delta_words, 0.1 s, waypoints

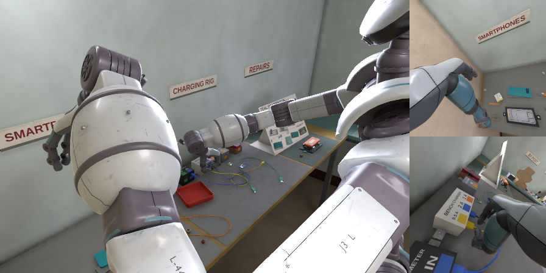R 34 785 1209, 3 100 3, 76 -4 65, 5, tips 24 40 134, 26 76 135, 9 54 92. L -267 337 539, 1 100 0, 95 -1 -30, 119, tips 22 14 152, 30 -130 154, 6 -130 154. Base. Camera 825, 0 44 90, 100 0 0

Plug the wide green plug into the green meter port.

R right 1 up 2 tipleft 1 open 1t500498500i500502500m500500500 L left 1 up 1 away 1 cw 1 B500500500
